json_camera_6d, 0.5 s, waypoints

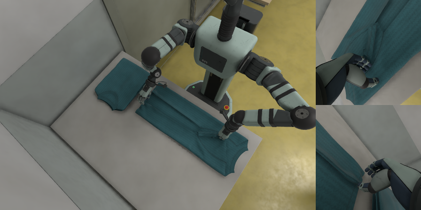R -82 -27 1206, -10 60 79, -63 58 -52, 35, tips 12 15 104, 18 63 105, 3 63 105, -11 63 103. L 392 150 1100, 37 0 93, 52 -83 -21, 35, tips 12 -15 104, 18 -63 105, 4 -63 105, -10 -64 102. Base. Camera 1154, -11 -36 -93
{"right": {"position": [-0.082, -0.027, 1.206], "rotation": [0.773, 0.547, -0.321, -0.626, 0.579, -0.523], "gripper": 0.035, "thumb": [0.012, 0.015, 0.104], "index": [0.018, 0.063, 0.105], "middle": [0.003, 0.063, 0.105], "ring": [-0.011, 0.063, 0.103]}, "left": {"position": [0.392, 0.150, 1.100], "rotation": [-0.771, -0.557, 0.310, 0.517, -0.831, -0.206], "gripper": 0.035, "thumb": [0.012, -0.015, 0.104], "index": [0.018, -0.063, 0.105], "middle": [0.004, -0.063, 0.105], "ring": [-0.010, -0.064, 0.102]}, "base": [0.000, 0.000, 0.000]}

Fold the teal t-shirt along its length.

{"right": {"position": [-0.084, -0.039, 1.169], "rotation": [0.780, 0.541, -0.315, -0.626, 0.690, -0.365], "gripper": 0.039, "thumb": [0.012, 0.013, 0.104], "index": [0.018, 0.065, 0.105], "middle": [0.003, 0.066, 0.105], "ring": [-0.011, 0.066, 0.103]}, "left": {"position": [0.409, 0.127, 1.104], "rotation": [-0.771, -0.557, 0.309, 0.487, -0.828, -0.278], "gripper": 0.035, "thumb": [0.012, -0.014, 0.104], "index": [0.018, -0.064, 0.105], "middle": [0.004, -0.064, 0.105], "ring": [-0.010, -0.065, 0.102]}, "base": [0.000, 0.000, 0.000]}
